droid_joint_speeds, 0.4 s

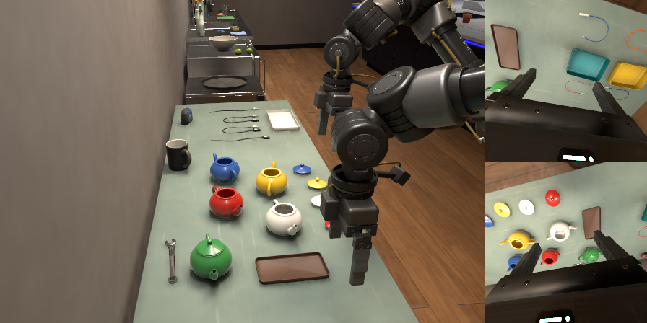R joints -25 140 41 114 -67 37 151, 457 -347 290, 8 3 -100, -3 100 3, 102. L joints 139 -6 -135 89 -40 49 -172, 528 27 241, 0 0 -100, 0 100 0, 110. Torso joints 693. Camera 736 567 687, -7 -90 -44, -100 8 -2

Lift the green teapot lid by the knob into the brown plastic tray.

[0.29, -0.77, -0.10, 0.50, 0.11, -0.69, -0.22, 0.15, 0.00, 0.01, 0.00, 0.00, 0.00, 0.00, -0.01, 0.00, -0.001]
